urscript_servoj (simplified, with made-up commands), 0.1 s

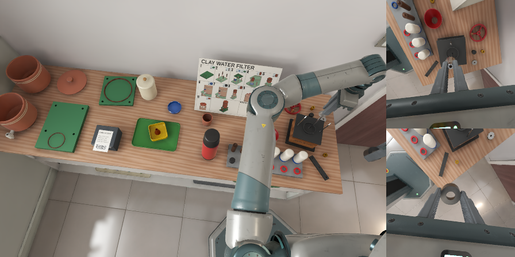R joints 109 63 -90 137 108 -95 40, 403 -295 978, 0 0 -100, 57 -82 0, 49. L joints 97 -7 -83 71 95 -99 -29, 587 -164 975, 0 1 -100, 95 -31 -1, 13. Torso joints 611. Base. Camera 140 375 1827, 40 0 -92, -1 -100 0
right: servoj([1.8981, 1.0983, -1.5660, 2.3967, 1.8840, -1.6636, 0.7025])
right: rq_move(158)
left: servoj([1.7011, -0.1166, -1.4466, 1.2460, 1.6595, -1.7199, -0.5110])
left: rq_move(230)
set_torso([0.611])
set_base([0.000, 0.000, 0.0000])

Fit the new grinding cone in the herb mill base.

right: servoj([1.8997, 1.0958, -1.5650, 2.3961, 1.8866, -1.6642, 0.7045])
right: rq_move(178)
left: servoj([1.6870, -0.1454, -1.4503, 1.2138, 1.6453, -1.7050, -0.5401])
left: rq_move(254)
set_base([0.000, 0.000, -0.0002])
